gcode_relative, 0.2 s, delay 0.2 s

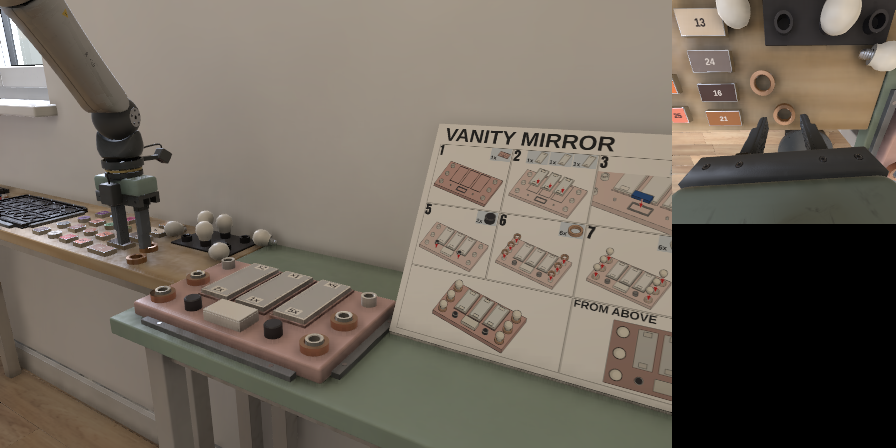R 228 519 763, 0 0 -100, 82 -57 0, 45. Base. Camera 489 -390 1061, 12 95 -30, 99 -13 -1

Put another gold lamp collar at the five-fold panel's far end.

G91 G1 X0.9 Y-1.0 Z-17.1
